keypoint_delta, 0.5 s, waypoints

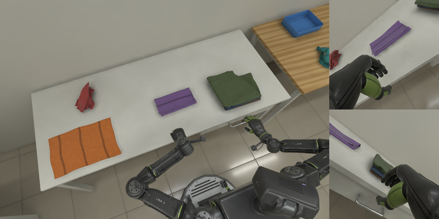R 487 1202 460, -20 86 46, -31 -50 81, 36, tips 15 22 125, 21 73 125, 4 72 126, -13 73 122, -28 75 110. L 75 1159 359, 6 100 3, 32 0 -95, 31, tips 15 -24 124, 21 -70 125, 4 -70 125, -13 -70 121, -27 -72 109. Base. Camera 2066, -2 90 43, 100 2 0

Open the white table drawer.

R570607466476463567486443541t500500500r500500500l500500500 L500500500499500505502500496t500500500i500500500m500500500r500500500l500500500 B500500500
